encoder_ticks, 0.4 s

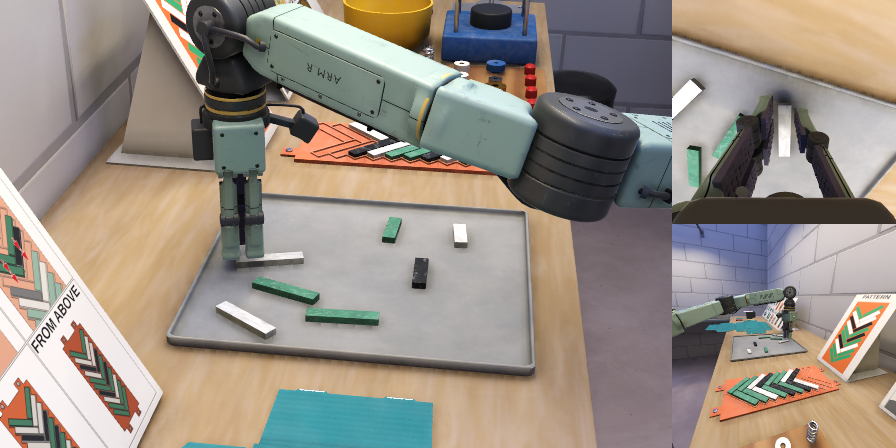R joints -49 104 83 71 78 101 138, 816 119 41, 0 -1 -100, 30 -95 0, 21. Torso joints 543. Base. Camera 563 1111 586, 13 -88 -46, -99 -15 1
1496,3232,2994,2861,2938,3194,3614,21,543,0,0,2048

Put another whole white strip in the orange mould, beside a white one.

1495,3230,2997,2866,2941,3191,3613,21,543,0,0,2048
